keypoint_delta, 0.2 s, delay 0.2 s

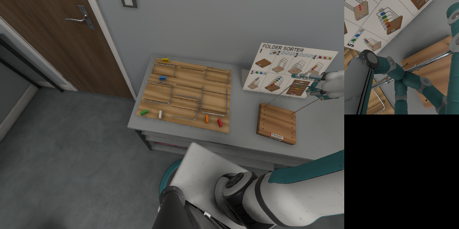R 630 522 381, 2 87 49, -30 47 -83, 1, tips 0 -8 133, 90 -29 145, 6 6 132, -6 6 134, -90 -29 145. Base. Camera 765, 0 90 43, 100 0 0

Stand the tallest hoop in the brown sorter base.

R479522484545458539545473539t500514489i500500500m491487486r508483483l500500500 B500500500
